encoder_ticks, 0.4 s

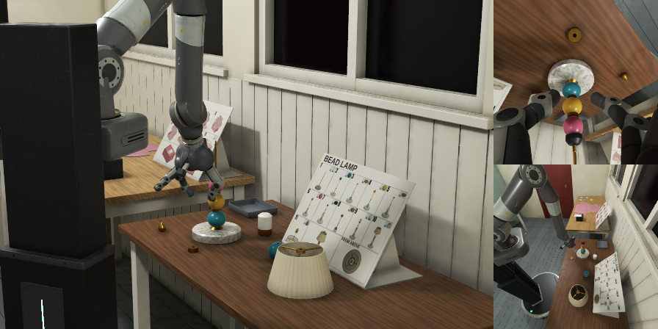R joints 17 46 8 131 -5 -21 -85, 531 -35 170, 39 8 -92, 1 100 8, 47, tips 0 -37 176, 30 125 157, 0 34 178, -30 121 160. Torso joints 904. Base. Camera -1378 -1000 749, 90 38 -23, 39 -92 0
2237,2568,2140,3536,1991,1814,1078,47,0,-37,176,30,125,157,0,34,178,-30,121,160,904,0,0,2048

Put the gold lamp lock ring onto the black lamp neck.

2134,2647,2076,3442,1980,2019,1045,37,0,-34,175,30,124,158,0,30,177,-30,124,158,904,0,0,2048
